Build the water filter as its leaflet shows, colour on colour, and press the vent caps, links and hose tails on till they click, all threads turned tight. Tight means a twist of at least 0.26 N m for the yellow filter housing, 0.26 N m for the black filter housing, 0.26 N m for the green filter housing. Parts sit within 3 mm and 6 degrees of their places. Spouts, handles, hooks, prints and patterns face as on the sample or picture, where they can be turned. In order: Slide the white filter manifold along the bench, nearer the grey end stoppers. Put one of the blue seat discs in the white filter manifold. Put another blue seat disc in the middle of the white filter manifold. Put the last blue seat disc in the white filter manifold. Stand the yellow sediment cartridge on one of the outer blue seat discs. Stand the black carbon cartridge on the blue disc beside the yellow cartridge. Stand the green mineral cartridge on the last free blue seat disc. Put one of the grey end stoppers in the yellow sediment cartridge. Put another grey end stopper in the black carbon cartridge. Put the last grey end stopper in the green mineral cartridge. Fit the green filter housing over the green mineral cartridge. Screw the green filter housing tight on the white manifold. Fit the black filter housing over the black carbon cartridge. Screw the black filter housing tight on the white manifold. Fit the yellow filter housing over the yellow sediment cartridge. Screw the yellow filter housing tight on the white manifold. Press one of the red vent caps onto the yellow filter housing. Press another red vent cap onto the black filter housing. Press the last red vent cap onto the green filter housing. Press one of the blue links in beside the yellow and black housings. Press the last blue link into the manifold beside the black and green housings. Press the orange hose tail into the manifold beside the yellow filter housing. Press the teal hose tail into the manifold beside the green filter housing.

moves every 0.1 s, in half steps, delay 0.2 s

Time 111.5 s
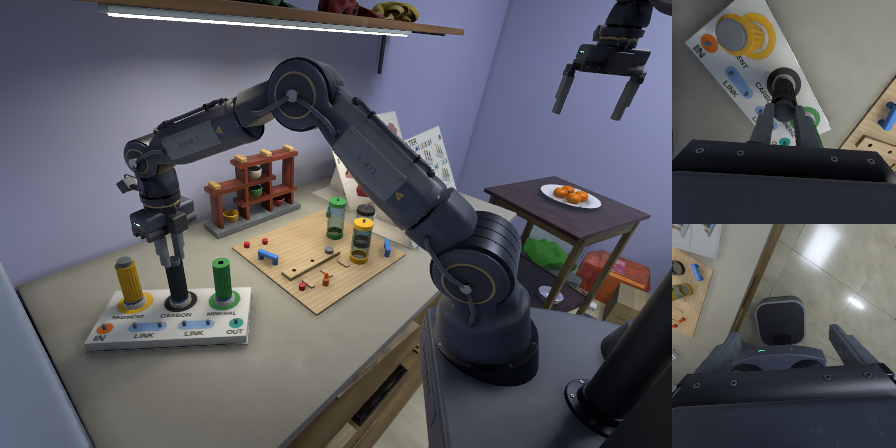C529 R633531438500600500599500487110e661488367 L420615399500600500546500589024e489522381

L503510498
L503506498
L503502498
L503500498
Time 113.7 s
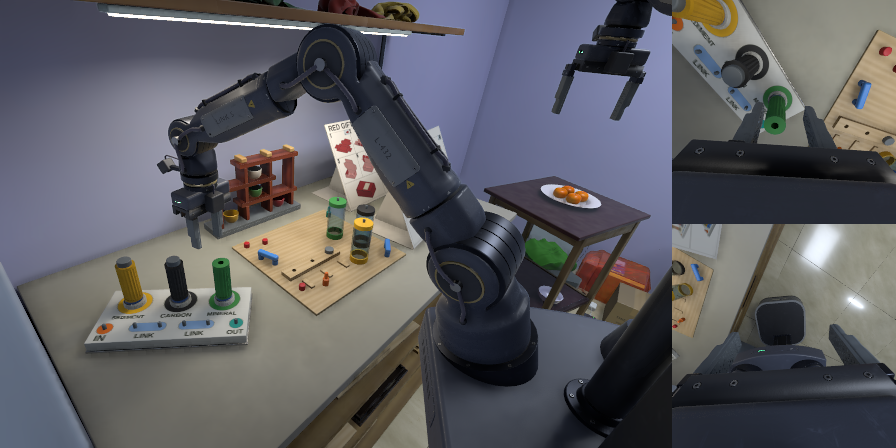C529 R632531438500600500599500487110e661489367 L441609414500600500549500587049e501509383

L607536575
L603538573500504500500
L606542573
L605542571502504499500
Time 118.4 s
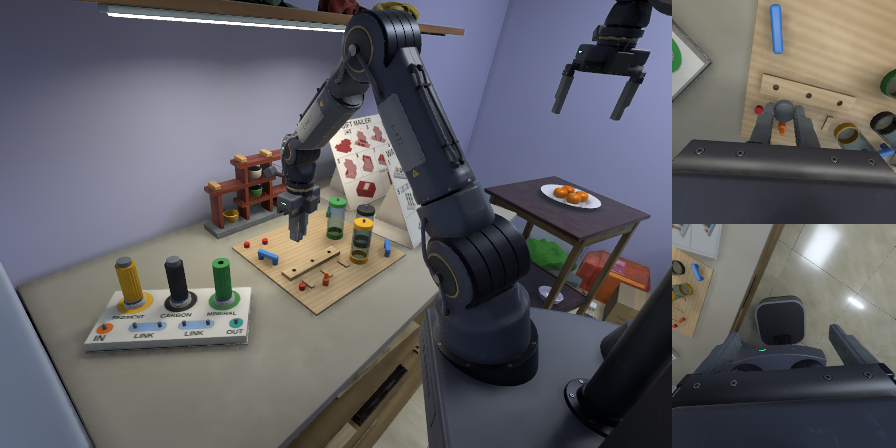C529 R632531438500600500599500487110e661489367 L480618436500600501556499583024e514504391

L414456413
L414462413
L423474422
L432486433
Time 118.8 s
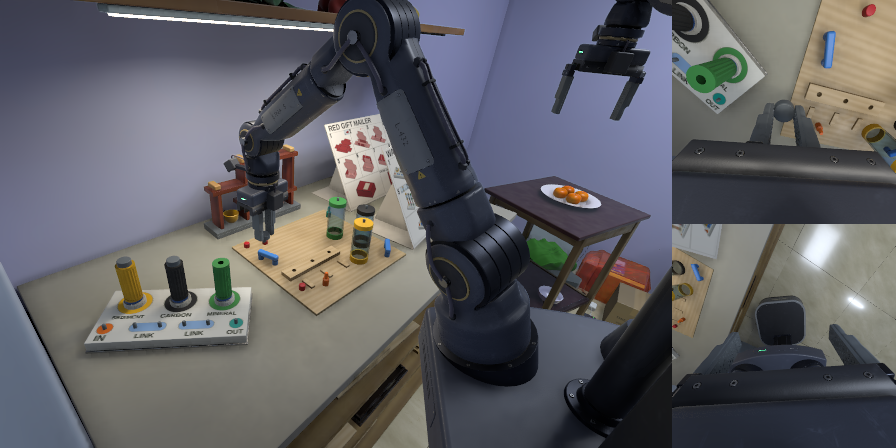C529 R632531438500600500599500487110e661489367 L460608417500600501556499583024e510501379

L448502446
L464516462
L480522477
L492520488
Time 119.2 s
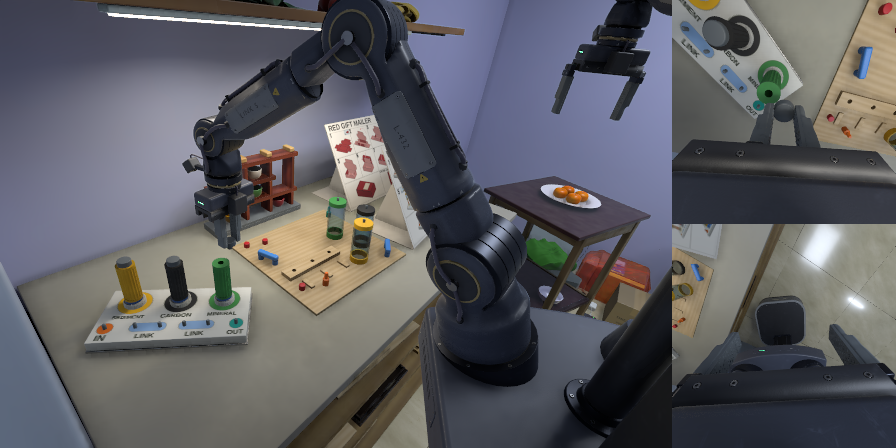C529 R632531438500600500599500487110e661489367 L448606405500600501556499583024e507503377

L499512496500500500500
hold
hold
hold
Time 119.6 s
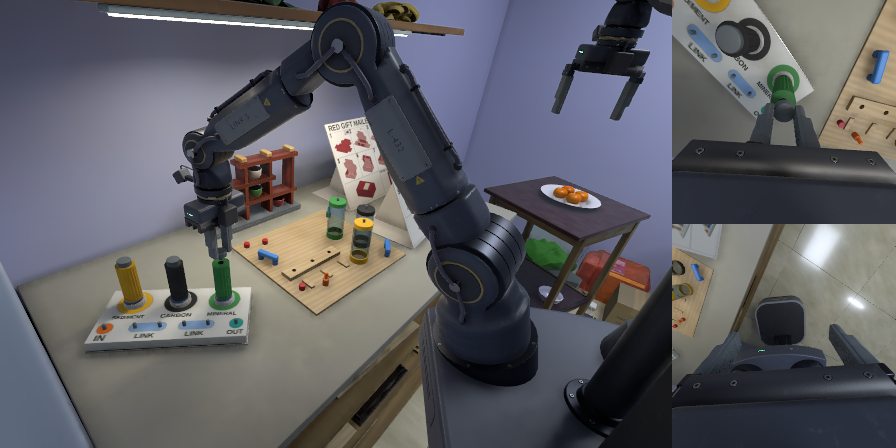C529 R632531438500600500599500487110e661489367 L445610402500600500556500583024e504505378

L499502498
L499508498
L499512498499500503500
L501516497
L503522498
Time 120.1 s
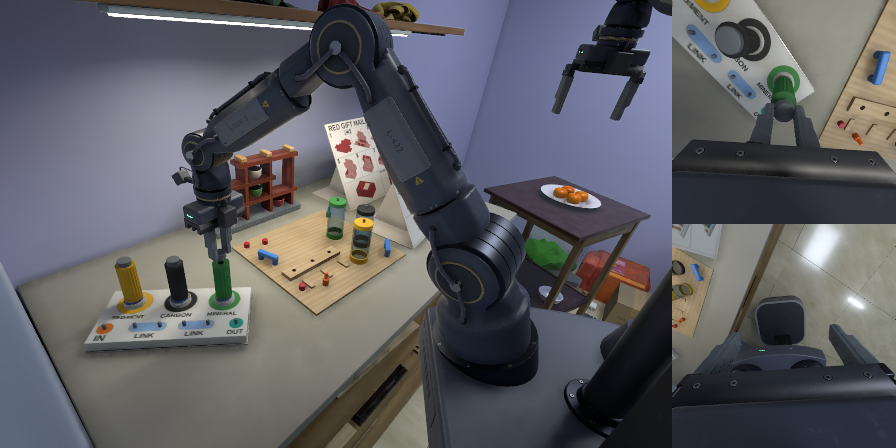C529 R632531438500600500599500487110e661489367 L444611402500600500556500583024e503506378

L503528498
L502528499
L501524497
L501518497
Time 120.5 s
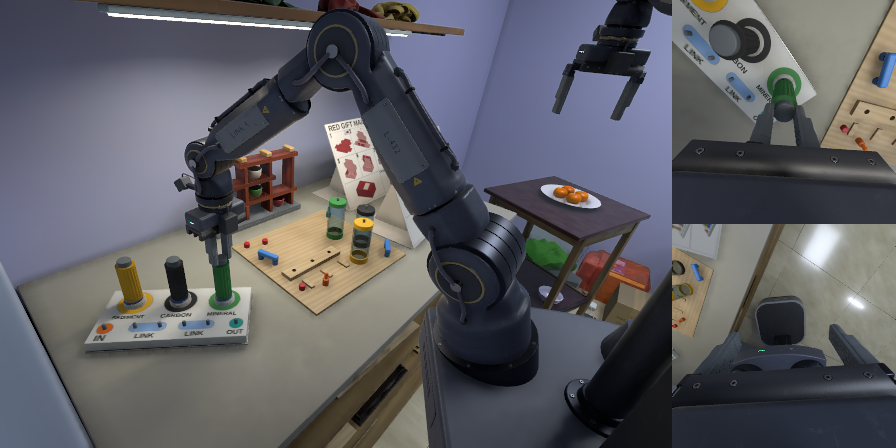C529 R632531438500600500599500487110e661489367 L444615402499600500556501583024e502507380

L501512497
L501508497
L501504497
hold
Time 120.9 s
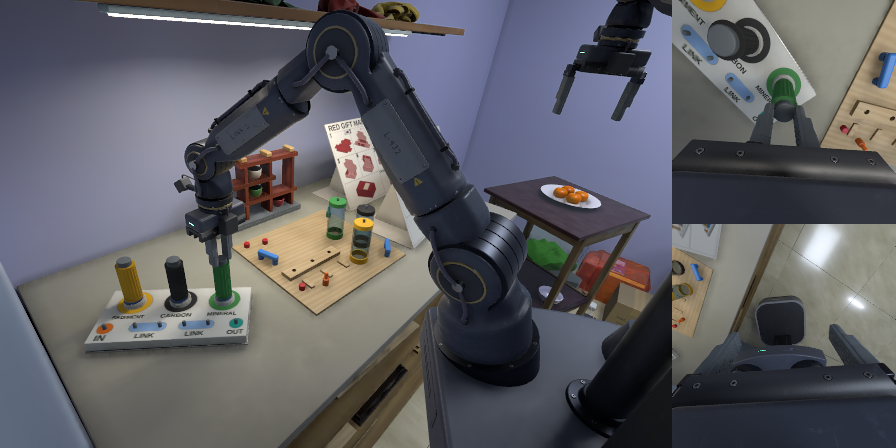C529 R633531438500600500599500487110e661489367 L444615402499600500556500583024e502507380

L501502497
L501502497500500500500
hold
hold
L502500499
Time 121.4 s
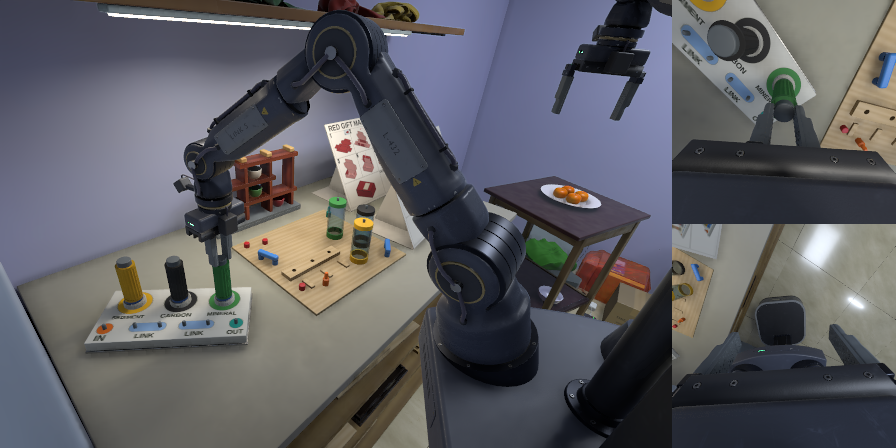C529 R632531438500600500599500487110e661489367 L444615402500600500556500583024e502507380

L502496499
hold
hold
hold
hold
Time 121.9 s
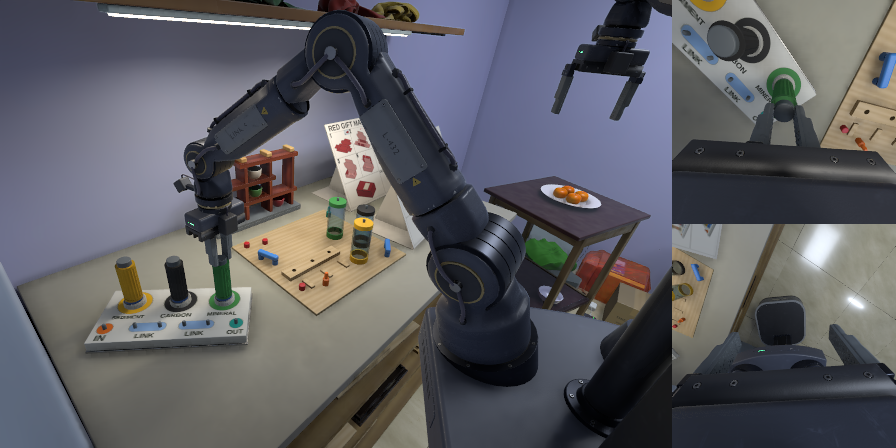C529 R632531438500600500599500487110e661489367 L444615402500600500556500583024e502507380

L501496497500500500540
L501496497500500500540
L501496497500500500540
L503496498500500500540
L503498498500500500539
hold
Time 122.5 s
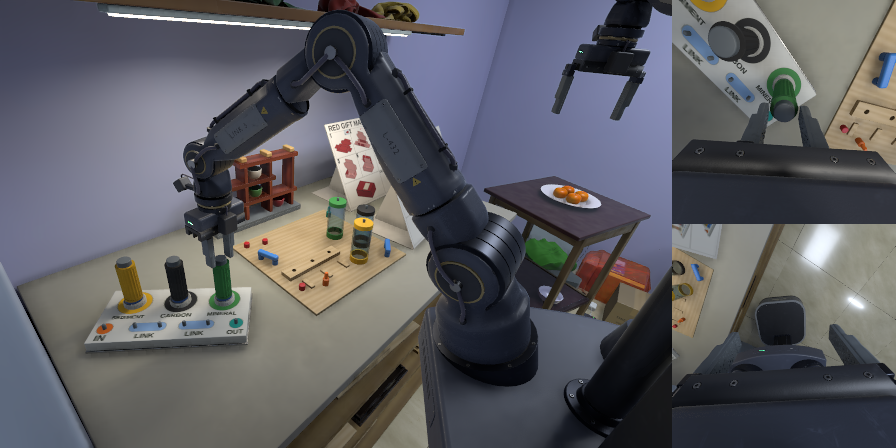C529 R632531438500600500599500487110e661489367 L444614402500600500556500583051e502507380

hold
hold
L502496499
L503482501501498502500
L509468506501496502500
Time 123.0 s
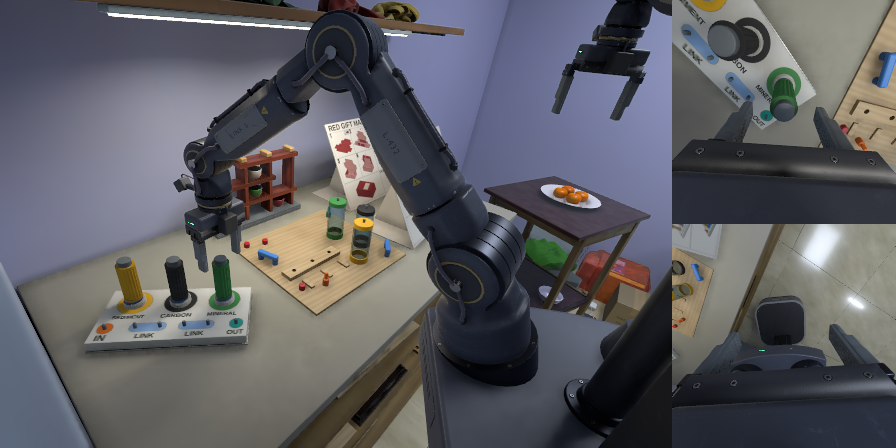C529 R632531438500600500599500487110e661489367 L444614402500600500556500583076e502507380

L522462521500490500500
L535464541499482498500
L548468564500472500500
L560476578500466500500
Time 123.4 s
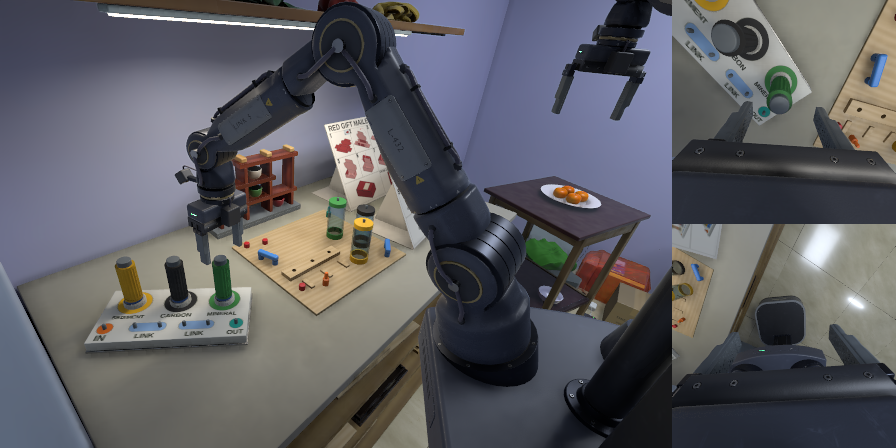C529 R632531438500600500599500487110e661489367 L446609404499600500553500585076e505504379

L568486585500464500500
L568492585500464500500
L570498588502462499500
L569500586502462499500
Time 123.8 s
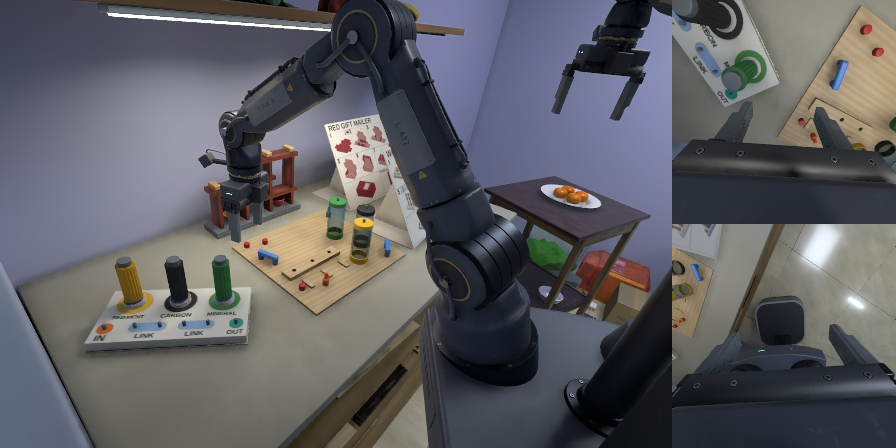C529 R632531438500600500599500487110e661489367 L459604422499600500529501596076e512502384

L570502588500462500500
L572504591500460500500
L568506589500460500500
L567506587502462499500
